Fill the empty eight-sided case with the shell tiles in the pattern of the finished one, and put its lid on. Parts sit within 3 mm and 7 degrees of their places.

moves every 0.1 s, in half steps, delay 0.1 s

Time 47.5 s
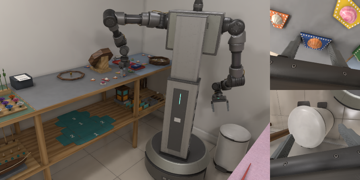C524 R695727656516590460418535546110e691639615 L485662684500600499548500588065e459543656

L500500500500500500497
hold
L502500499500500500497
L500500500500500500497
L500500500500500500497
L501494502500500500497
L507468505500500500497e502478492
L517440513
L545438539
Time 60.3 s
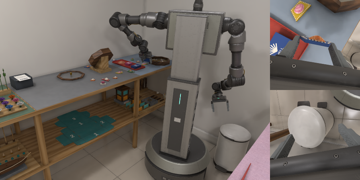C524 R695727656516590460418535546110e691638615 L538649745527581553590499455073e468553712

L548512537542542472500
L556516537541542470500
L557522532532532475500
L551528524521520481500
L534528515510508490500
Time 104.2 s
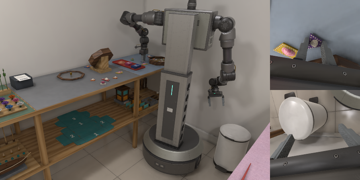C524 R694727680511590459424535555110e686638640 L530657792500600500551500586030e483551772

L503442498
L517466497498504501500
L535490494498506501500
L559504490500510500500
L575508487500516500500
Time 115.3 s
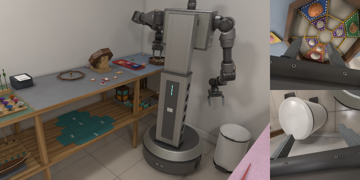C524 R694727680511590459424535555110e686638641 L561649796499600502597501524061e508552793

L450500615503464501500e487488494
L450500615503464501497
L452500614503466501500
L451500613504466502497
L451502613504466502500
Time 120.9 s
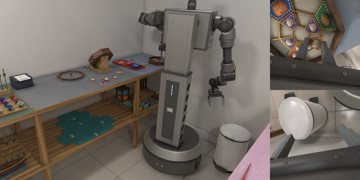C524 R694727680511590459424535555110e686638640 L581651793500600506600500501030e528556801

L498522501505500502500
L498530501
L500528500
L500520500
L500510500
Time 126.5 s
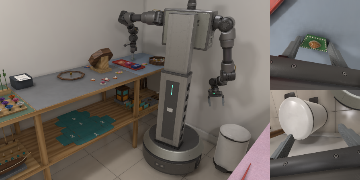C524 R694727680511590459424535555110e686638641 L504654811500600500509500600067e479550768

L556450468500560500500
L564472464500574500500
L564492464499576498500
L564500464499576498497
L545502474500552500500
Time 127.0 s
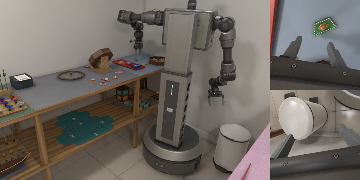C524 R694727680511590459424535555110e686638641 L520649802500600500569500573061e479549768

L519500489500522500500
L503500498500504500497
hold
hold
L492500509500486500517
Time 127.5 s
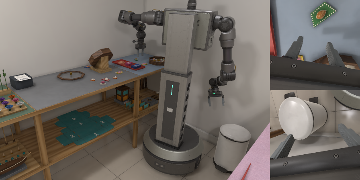C524 R694727680511590459424535555110e686638641 L521649801500600500571500570057e480550769

L482498522500472500500
L478500526500454500500
L476504527500442500500
L476514527500436500500
L476522527500436500500
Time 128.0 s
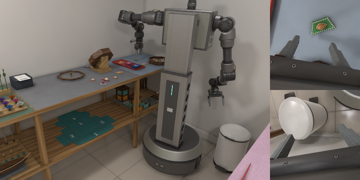C524 R694727680511590459424535555110e686638641 L516651807500600500536500593074e480550769

L479522523500442500500
L481518520500452500500
L487512514500464500500
L492504509500476500500
L496500505500488500500
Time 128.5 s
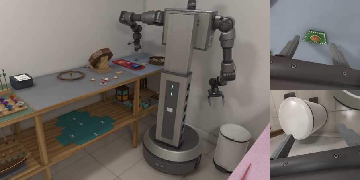C524 R694727680511590459424535555110e686638641 L511655812500600500496500600074e482552771

hold
hold
L500516500
L499532498
L499534498
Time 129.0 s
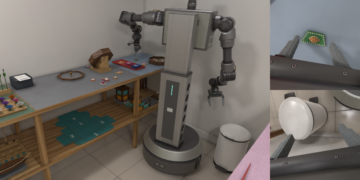C524 R694727680511590459424535555110e686638641 L511658812500600500495500600074e483553772

L502526499502500499497
L500516500
L500508500
hold
hold
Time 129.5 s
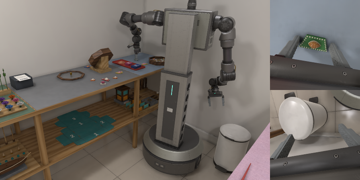C524 R694727680511590459424535555110e686638641 L511662812500600500494500600074e484554773

hold
hold
L499500498500500500497
hold
L500500500500500500497
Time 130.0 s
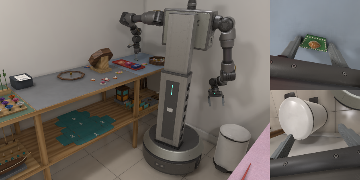C524 R694727680511590459424535555110e686638641 L511662812500600500495500600068e484554773

hold
L500500500500500500497
L502494499500502500500
L506468494500504500497
L515440489500510500497
L531436478500536500497
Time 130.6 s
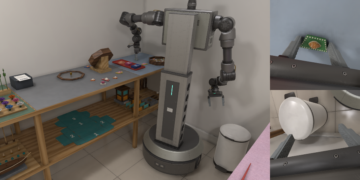C524 R694727680511590459424535555110e686638641 L512658812500600500497500600066e482552771

L547450469500564500497
L554472462500578500500
L554492462499578503500
L554502462498580501497
L555502464500580500500
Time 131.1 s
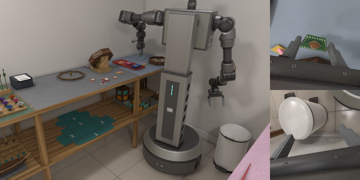C524 R694727680511590459424535555110e686638641 L526649802500600500561500579066e482551772

L553500463500578500500e516502521
L554500462500580500500e524502526
L554500462499580498500
L554502462499580498500
L553504463500578500500
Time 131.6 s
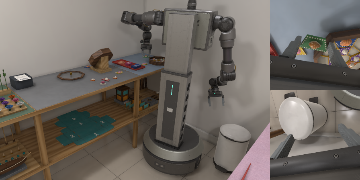C524 R694727680511590459424535555110e686638641 L540649792500600500598500518066e488553778

L553504463500578500500
L553504463500578500500
L553504463500578500500
L547504466500570500500
L540502473500558500500e544510528
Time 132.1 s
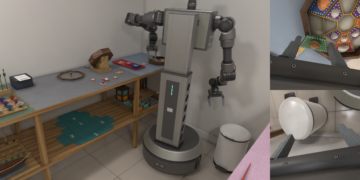C524 R694727680511590459424535555110e686638641 L554651783500600501586500449066e499558786

L530502481500544500500e536504523
L520500486500528500500
L509500492498514501500
hold
hold
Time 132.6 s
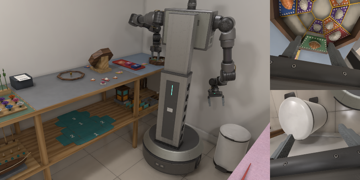C524 R694727680511590459424535555110e686638641 L559651779500600500572500430066e504558790

hold
L497514499
L495526498
L495530498
L497524499
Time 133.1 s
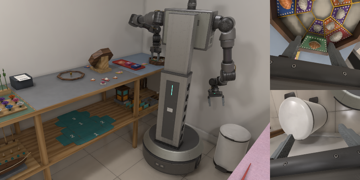C524 R694727680511590459424535555110e686638641 L558655779500600500572500430066e504561789

L499514498
hold
hold
L502500499502500499504
hold
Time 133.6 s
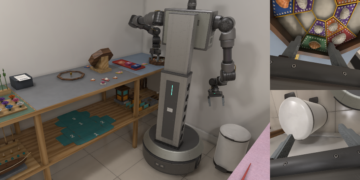C524 R694727680511590459424535555110e686638641 L558657779500600501572500430070e504562789

hold
hold
hold
hold
L498472501
L496448498500500500497
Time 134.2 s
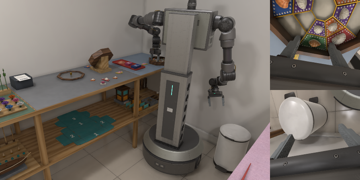C524 R694727680511590459424535555110e686638641 L558653779500600501572500430070e503561789

L482456489500502500500
L465482479500504500500
L439496466498508501497
L419500454498512501497
L405500446500514500497
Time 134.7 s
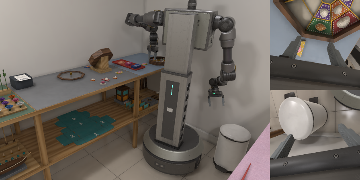C524 R694727680511590459424535555110e686638641 L546649773500600500568500426064e491556780

L398500438500514500497
L396500437500514500497
L395500440500514500497
L398500441500516500497e428444369
L400500442500516500497
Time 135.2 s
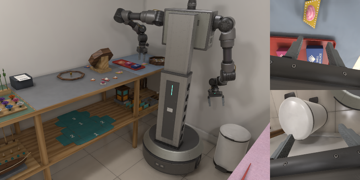C524 R694727680511590459424535555110e686638641 L516650755500600500556500417055e468543750

L410502447500514500497
L422500455500512500497
L443500468500508500497
L462500478500506500497
L482500489500504500497
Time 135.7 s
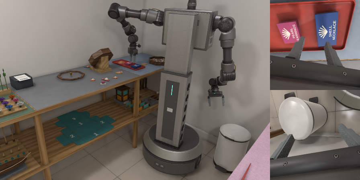C524 R694727680511590459424535555110e686638641 L500650746500600500550500413049e462534726

L494500497500502500497
L501500502500500500497
L503500501500500500497
L502500499500500500497 B500500501
L500500500500500500496 B500500510
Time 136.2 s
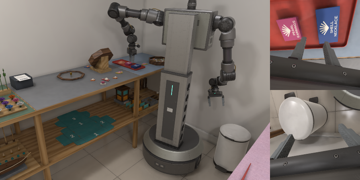C524 R694727680511590459424535555110e686638641 L499650745500600500549500413040e462534725

B500500523
L499500498 B500500531
B500500525
B499500514
B497500514
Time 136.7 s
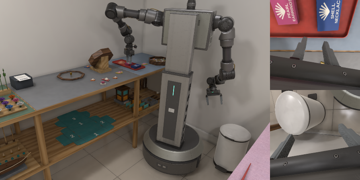C524 R692727687515590460420535549110e687638647 L493650737500600501556500417039e457534714

B493500527
B489500544
R498498501 L495500496 B486499558
B484499566
B483499570
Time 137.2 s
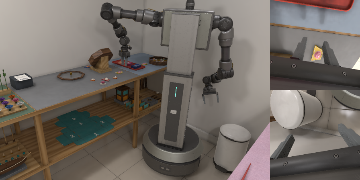C524 R685727697521590463413535535110e686638657 L479650712500600500569500427039e448534683

L502498499 B483499570
R500500500 B484499567
B485499560
L501500502 B488499548
B492500533
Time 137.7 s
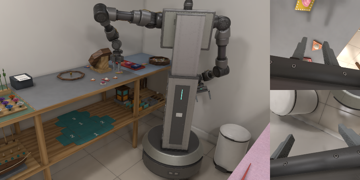C524 R670727708530590469407535513110e682638669 L468650672500600501584500446039e444533639

R503502501 B496500516
R503502501 L501500506
hold
L501500502
hold
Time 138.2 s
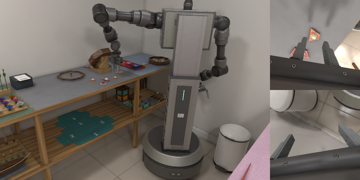C524 R670727709530590470407535511110e681638670 L468650670500600500585500448039e445534634

hold
hold
L500502500
L500512500
L499524498
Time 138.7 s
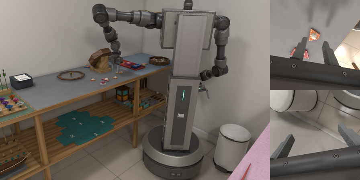C524 R670727709530590470407535511110e681638670 L468651670500600500585500448039e444534635

L499524498
L499518498
hold
hold
hold
